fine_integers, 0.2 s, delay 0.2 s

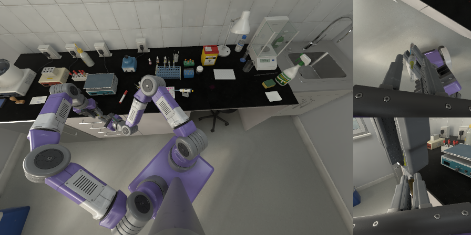R 569 40 210, 94 32 -14, 32 -95 1, 11. L 569 40 260, 0 0 -100, -49 -87 0, 34. Camera 10 -45 899, 27 -31 -91, -75 -66 0
56919,4033,20957,-21971,-3656,-19086,1075,56864,4029,26049,-30371,7936,7,3387

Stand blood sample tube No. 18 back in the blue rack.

56944,3925,21051,-21970,-3648,-19092,0,55784,4752,32190,-30707,6312,-1137,3387
